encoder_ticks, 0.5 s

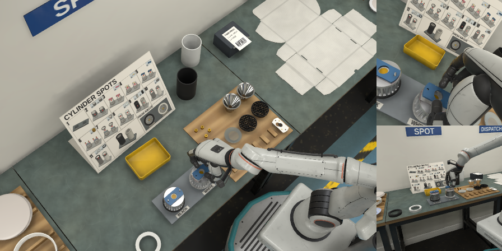R joints -25 -19 129 -29 40 36, 487 192 96, 1 18 -98, 100 -10 -1, 16, tips 24 41 155, 25 91 156, 9 63 90, -14 61 80, -32 60 73. Torso joints 325. Base. Camera 214 678 1566, 26 -36 -89, -76 -65 4
1760,1832,3517,1718,2508,2457,16,24,41,155,25,91,156,9,63,90,-14,61,80,-32,60,73,325,0,0,2048

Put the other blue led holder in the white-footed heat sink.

1760,1840,3535,1714,2479,2479,1,24,46,153,25,86,154,9,64,89,-14,61,79,-31,59,73,325,0,0,2048
